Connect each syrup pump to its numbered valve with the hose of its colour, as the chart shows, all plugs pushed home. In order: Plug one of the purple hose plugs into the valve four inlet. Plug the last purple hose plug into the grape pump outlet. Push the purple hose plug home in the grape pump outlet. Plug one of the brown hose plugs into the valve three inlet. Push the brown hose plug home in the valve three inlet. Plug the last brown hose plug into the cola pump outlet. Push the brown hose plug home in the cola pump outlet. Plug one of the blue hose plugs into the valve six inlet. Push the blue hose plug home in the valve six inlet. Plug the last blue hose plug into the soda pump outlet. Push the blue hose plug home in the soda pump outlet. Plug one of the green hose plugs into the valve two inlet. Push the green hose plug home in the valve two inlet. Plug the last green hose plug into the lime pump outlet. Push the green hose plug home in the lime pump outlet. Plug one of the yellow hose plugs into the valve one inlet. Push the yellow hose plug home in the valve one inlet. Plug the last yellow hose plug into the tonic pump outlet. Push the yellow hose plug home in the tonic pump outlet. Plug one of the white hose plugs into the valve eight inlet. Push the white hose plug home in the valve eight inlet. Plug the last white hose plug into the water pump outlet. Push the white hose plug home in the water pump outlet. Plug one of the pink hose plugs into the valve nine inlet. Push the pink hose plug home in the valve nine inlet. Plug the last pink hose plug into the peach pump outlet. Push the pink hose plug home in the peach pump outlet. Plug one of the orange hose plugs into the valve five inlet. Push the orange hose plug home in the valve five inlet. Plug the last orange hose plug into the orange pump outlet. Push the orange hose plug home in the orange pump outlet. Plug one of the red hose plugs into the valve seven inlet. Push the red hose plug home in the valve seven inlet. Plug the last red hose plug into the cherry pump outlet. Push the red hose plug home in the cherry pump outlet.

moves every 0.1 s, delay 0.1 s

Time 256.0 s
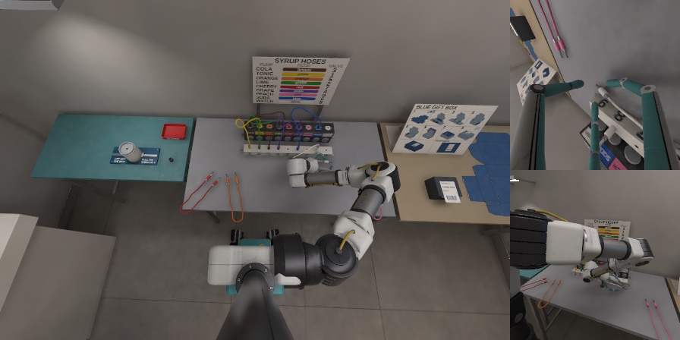C568 R597779371573562529435548559052t500468699i528516699m472516699e609681316 E500568

R508512510500485504500t500504500i496498500m504498500e519500481
R508516514500484504500i496498500e518503480
R504515514500487503500t500504500i496498500m504498500e512509483
R499512512t500504500i496498500m504498500e505511489
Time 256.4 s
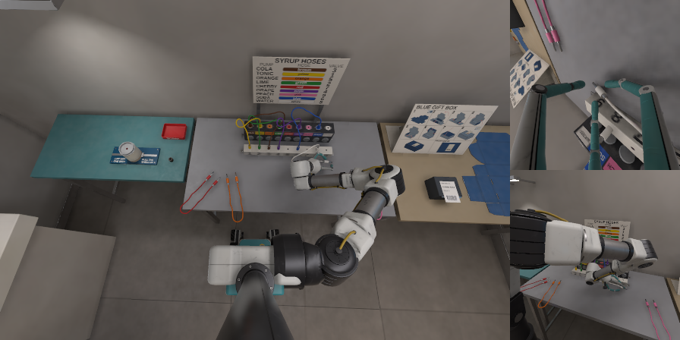C568 R598783376566565538426546550043t500472699i524514699m476514699e613682311 E500568

R497509508t500504500i496498500m504498500e501512493
R496505504t500504500i496498500m504498500
R497504502t500504501i497499501m504498501
Rt500504500i497500501m503498500
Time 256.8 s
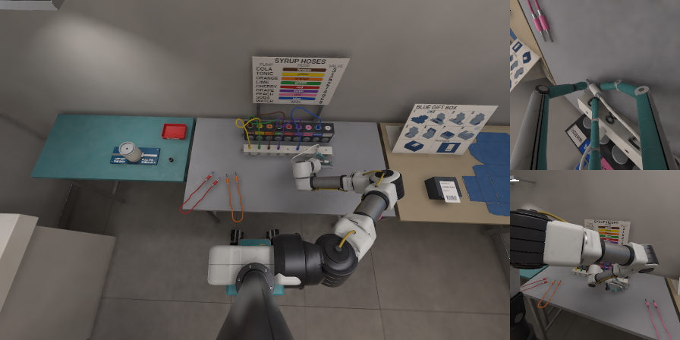C568 R598786379563566541424545546031t500476699i517509699m480512699e613684310 E500568

Rt500505500i497500501m504497500
R499501500t500505500i497499501m505497500
Rt500504500i497499500
R500500500500500500500t500505500i496498500m504497500
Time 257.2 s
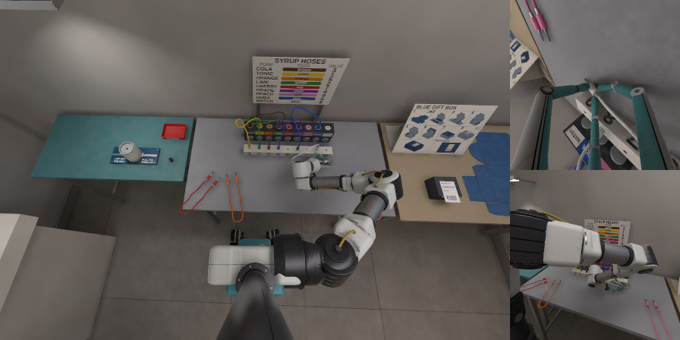C568 R597787379563566541423545546019t500483699i512506699m485509700e613685310 E500568

Rt500505500i500501500m500500499
Rt500505500
Rt500504498i493497497m509495497
R499499499t500507496i486493494m517490494
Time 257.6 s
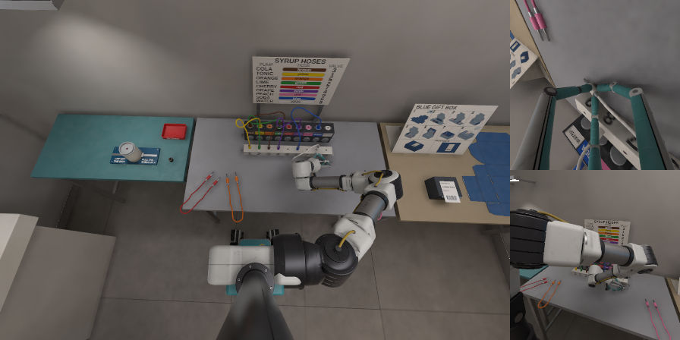C568 R598787379563566541423545546015t500488700i510505699m485509700e613685310 E500568

Rt500511495i481490492m523487491
Ri481492493m521489492
Rt500506499i487498496m515493495
Ri487500496
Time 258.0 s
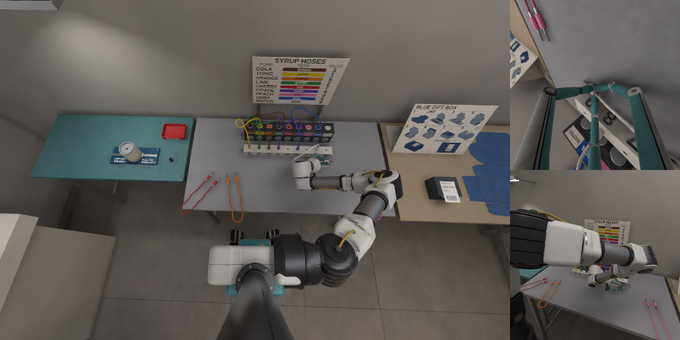C568 R598788379563566541423545546010t500490698i509501698m487507699e613685310 E500568

R499497498i486500496m515491495
R500495497t500505498m516491494
R501491497
R501485498i485500495
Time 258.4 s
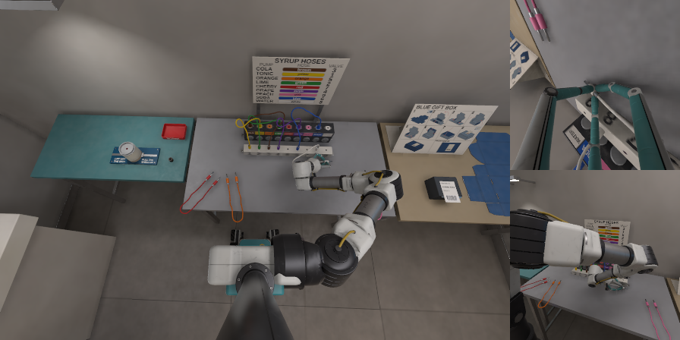C568 R598787379563566541423545546010t500490698i509502699m487508700e613685310 E500568

R501477501501500501500
R501468504501500502500i485500495
R502458504501500505500t500504499i485500495
R502447504501500509500m517491493e526467481
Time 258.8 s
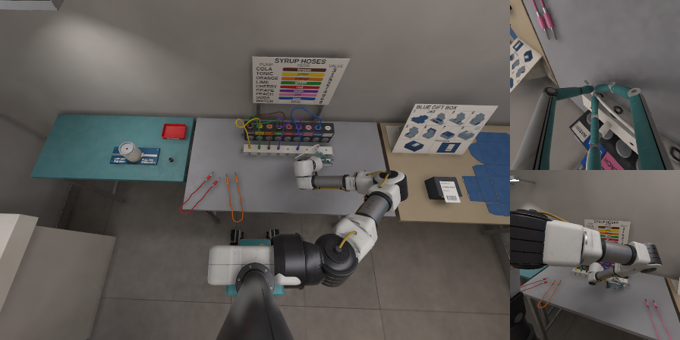C568 R598781379562566542423544546010t500491698i508503699m486508700e616682308 E500568

R503437501501499512500t500503499m518491493
R504430499502499515500i485501495
R504426496502499518500
R505425495501499521500i484501495
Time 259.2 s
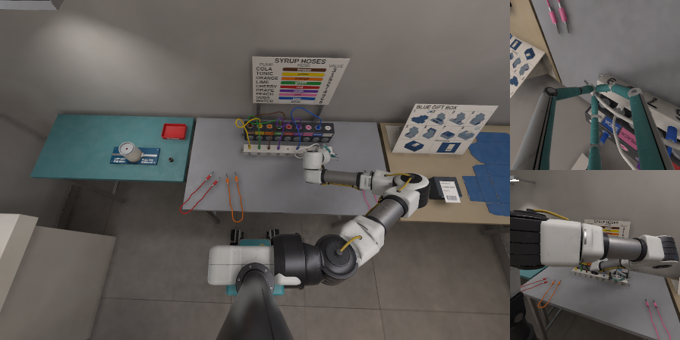C568 R599763380553573543418533546010t500490698i508503699m486508700e626670300 E500568

R505425495501499522500
R505425496501500523500m517492493
R505425498500500524500
R506426502499500525500m518492493
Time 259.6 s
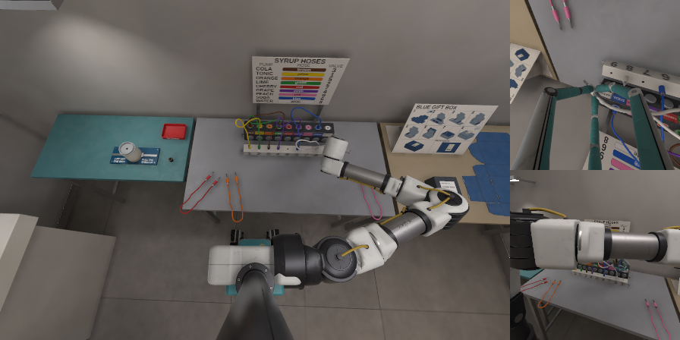C568 R600739379534583544412512546010t500490698i508503699m486508700e636659282 E500568

R506432513499500526500i484500494m520491492
R507443531498500526500t500502500i485500495m519491493
R507456548497500526500m518492493
R507468561496500525500m518491493e488484535
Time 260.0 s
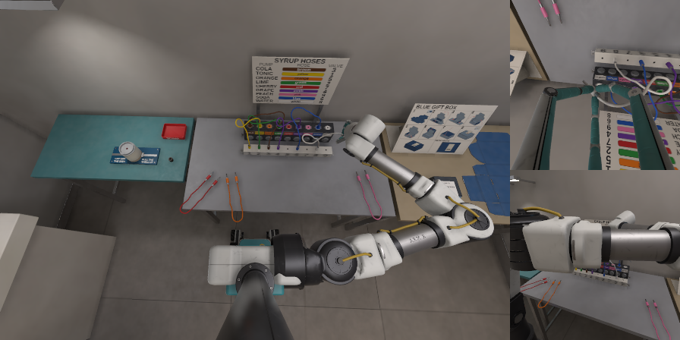C568 R600717384509590543412486546010t500490698i508503699m486508700e639653273 E500568

R507476567496500524500m519491493
R508480569496501523500t500503499i484500494m520490492
R507492565497501522500t500505498i481499493m522490491
R506512557497501520500t500503499i483500494m519491492
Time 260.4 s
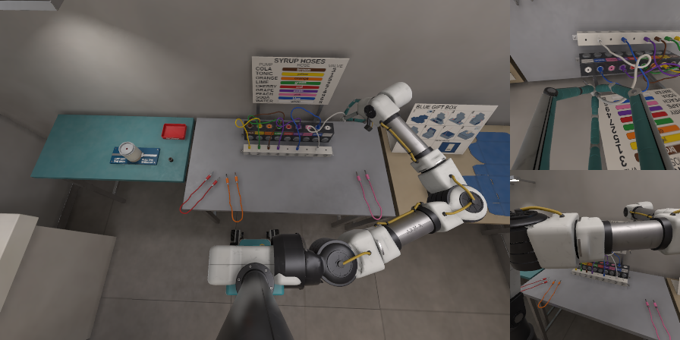C568 R602709404483591538419465548010t500490698i508503699m486508700e634648287 E500568

R505535542497501518500t500504498i481499493m520490492
R503553524497501515500t500502499i483499494m517491493e479521534
R502563509497501512500t500504499i481499493m519490492e484524524
R501565501t500501500i484500495m518492493
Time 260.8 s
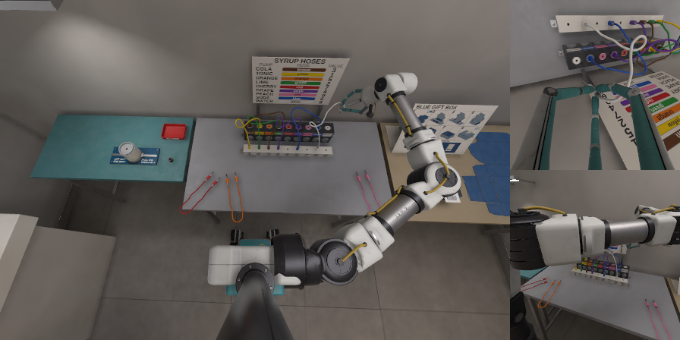C568 R602717420463587533429451550010t500491697i508503699m487508700e625651302 E500568

R500562498
R499555498500500501500
R499544498t500506498i489495496m513490495
R498533498
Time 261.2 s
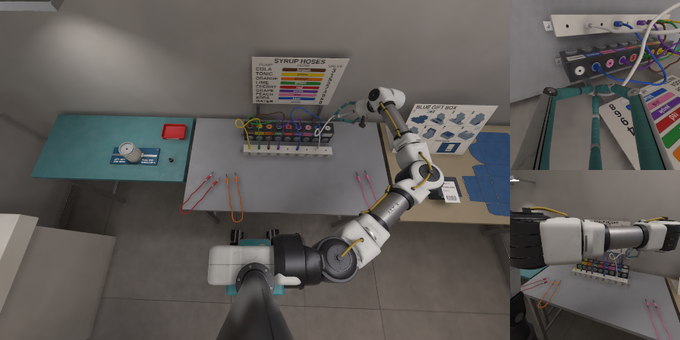C568 R602739421458585532432447551009t500490698i507502698m488509699e622659306 E500568

R498522498
R499512497m513491495
R499504498
hold
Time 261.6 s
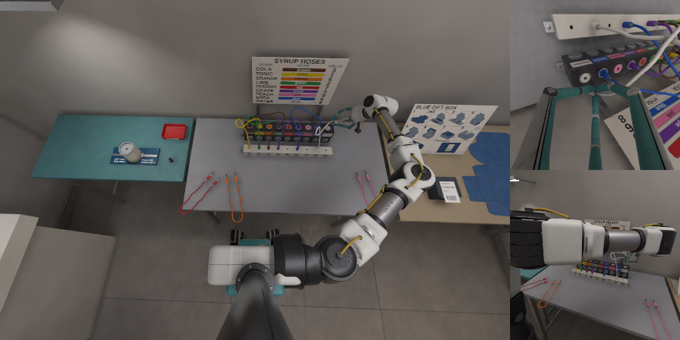C568 R602748421457585532432447551008t500490698i508500698m489508699e620664308 E500568

hold
hold
hold
R498498501496500502500
R498497503492500504500
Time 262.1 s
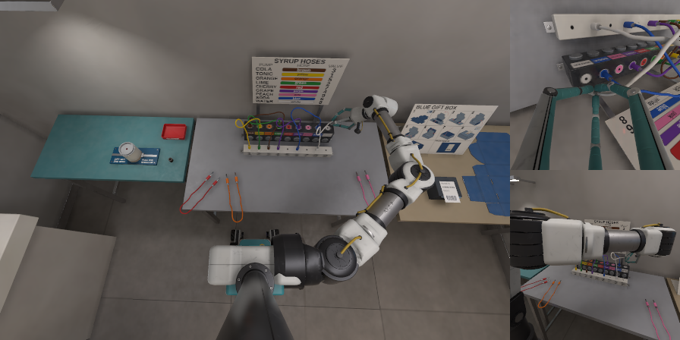C568 R602749421458585532432447551008t500490698i508500698m489508699e620664308 E500568

R498497505488500506500
R498495507488500506500
R498494506490500505500e426507559
R495497499492500503500e435508547
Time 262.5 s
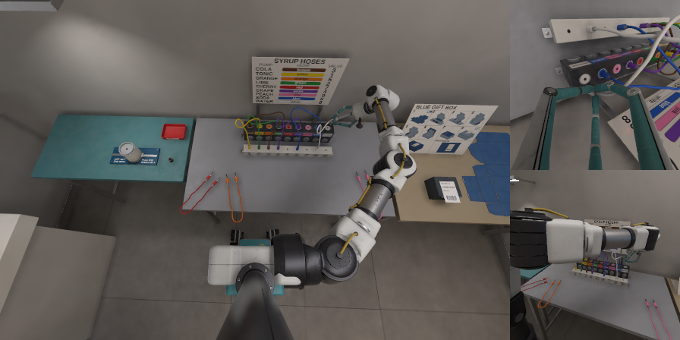C568 R603748424452585521436449558008t500490698i508500698m489508699e604666323 E500568

R493501493495500502500t500509497i486496495m516489494e456507529
Rt500510497i484495494m518488493e479504512
R497499491t500507498i488498496m513491495
Ri488498496
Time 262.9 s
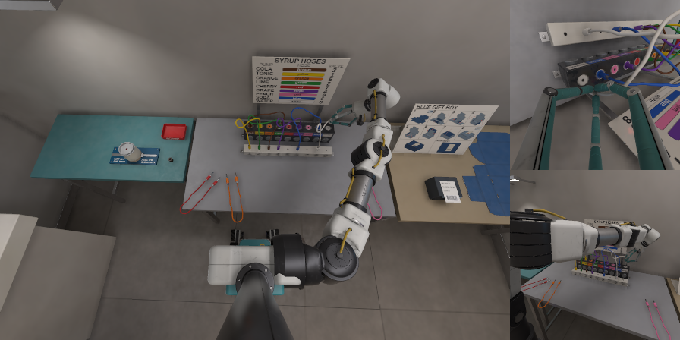C568 R602748423450585517437451560008t500491698i508500698m489508699e594667330 E500568

hold
hold
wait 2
R498495497501504499500e526500483
R497496494500508499500e545499469
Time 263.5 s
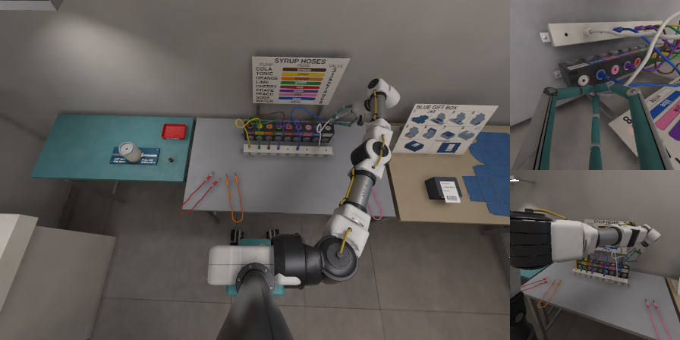C568 R602748423450585517437451560008t500490698i508500698m489508700e594667330 E500568

R496498490500510500500e549499464
R495499489500511501500t500508497i486496495m515489494
R494499493500514501500t500507498i488497496m513490495
R494498495500519501500
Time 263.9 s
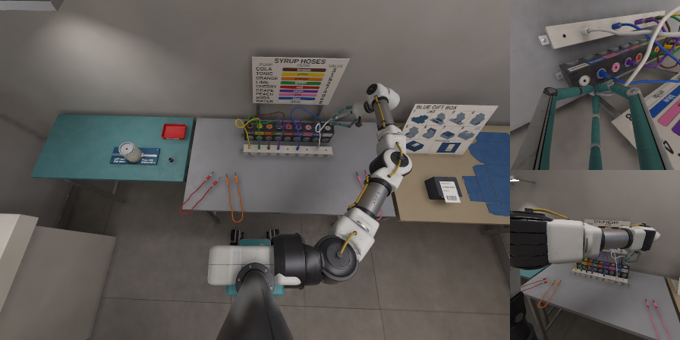C568 R602748422453585522444451567008t500490698i508500698m489508700e612666317 E500568

R495497494500522501500
R496497493501524500500
R496497494501520501500
hold
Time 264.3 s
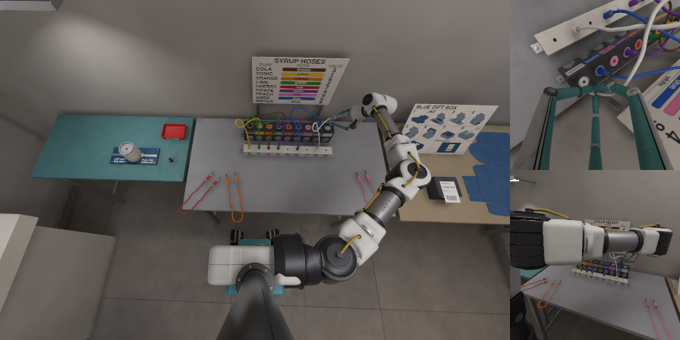C568 R602748422459585532459451577008t500490698i508500698m489508700e620664308 E500568

hold
hold
hold
hold
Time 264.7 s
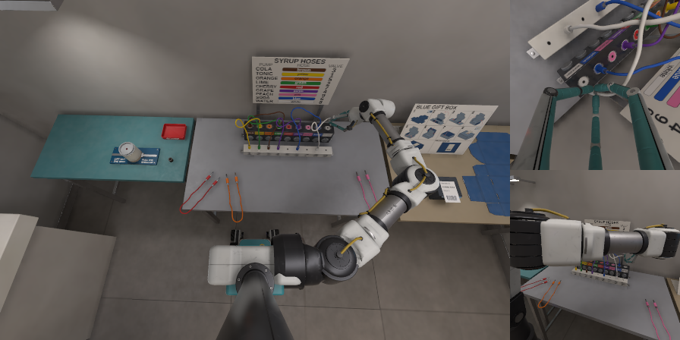C568 R601748421461585536468451581008t500490698i508500698m489508700e623664304 E500568

R498498497500508500500
R497498496500517499500
R496498495500523499500
R494497495500525500500
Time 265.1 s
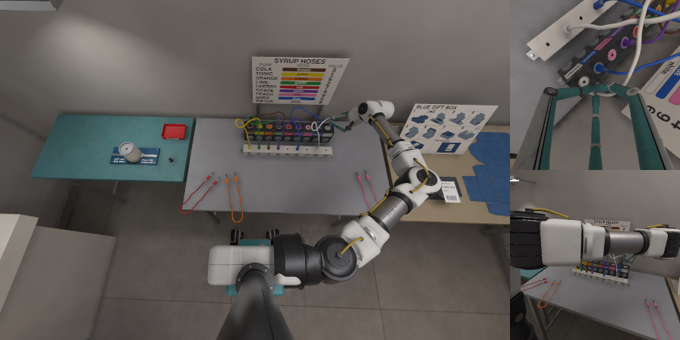C568 R602748421465585539474451583008t500490698i508500698m489508700e624663302 E500568

R494498496500525500500
R494499497500524501500
R495498497501517501500
hold
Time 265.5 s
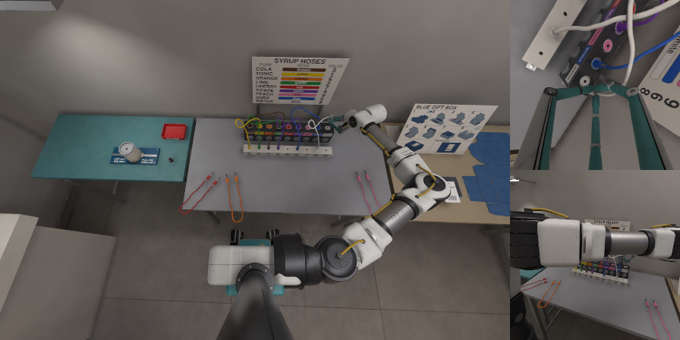C568 R601748421477585547498452587008t500490698i508500698m489508700e628662298 E500568

hold
hold
hold
hold
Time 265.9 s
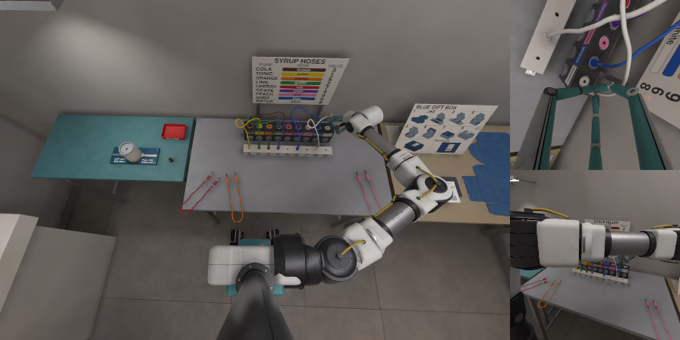C568 R601748421480585549506451587008t500490698i508500698m489508700e628662296 E500568

hold
R498500500499500502500
R497502502499500505500
R495504503499500507500
R495504503499500508500
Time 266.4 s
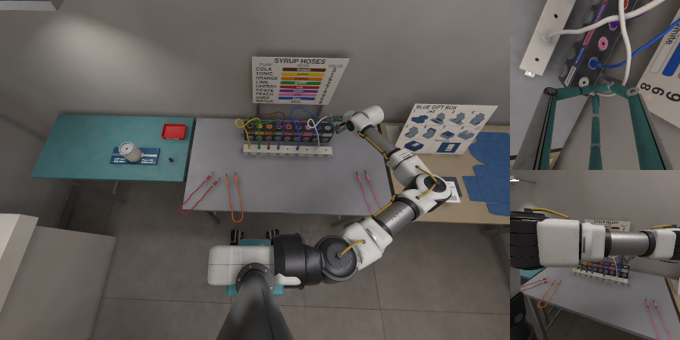C568 R600749421478584549507452587008t500490698i508500698m489508700e628662297 E500568

R496504501
R498504500
R498506499500500501500
R499507499t500508498i486497495m514489494
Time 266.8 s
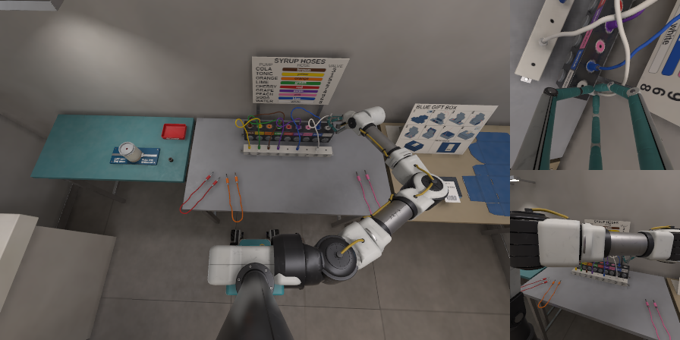C568 R600750423473583548510452587008t500491698i508500699m489509700e627664299 E500568

Rt500509497i484495494m516488493
R500506498t500510496i482494493m518486492
Rt500510496i481493492
hold
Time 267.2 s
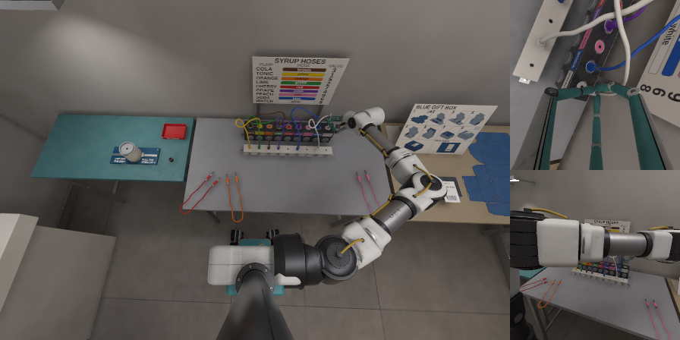C568 R600751423472583549510452587007t500493697i508501699m490511700e627664299 E500568

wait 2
R501497497
R501491497499500500500
R501493497500500503500
R499497497502500506500t500507498i485495494m515486493
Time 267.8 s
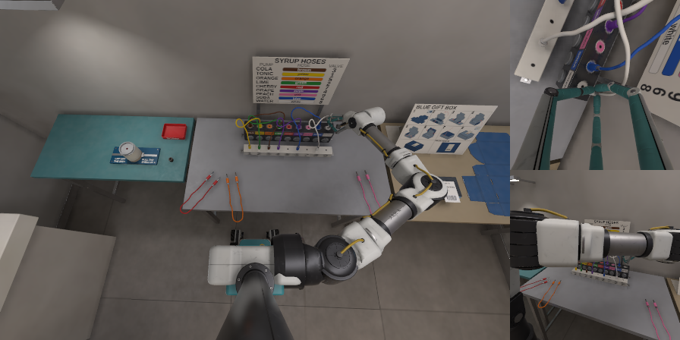C568 R600750422472583548511453588007t500493697i508500698m490511700e628664298 E500568

R499503497t500505499i487497496m513488495
R499505497m513488494
R499505498
R499507498t500508497i485496494m515487493
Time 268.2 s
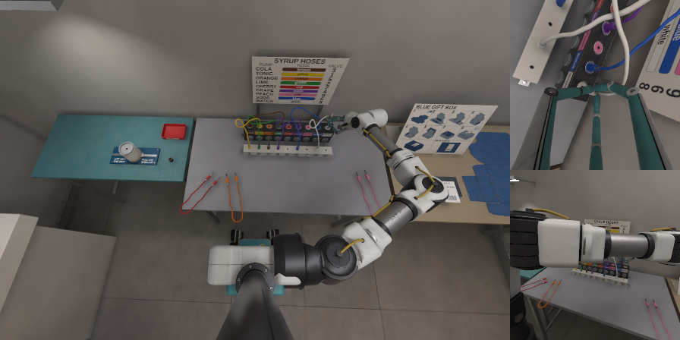C568 R599750422468581550513452587008t500492698i508500699m490510700e628665297 E500568

Rt500509496i483495493m516486492
R500506498499500500500t500511496i481494492m518484491
R500506498t500510497
Rm517484492
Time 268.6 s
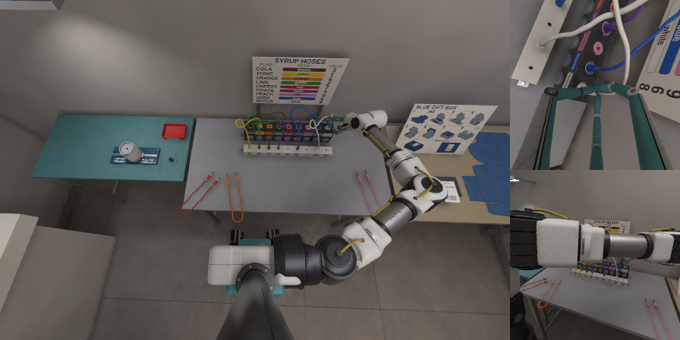C568 R600751423468580550513451586007t500493697i509500698m491511699e628665298 E500568

hold
hold
hold
R501499498
R501493498
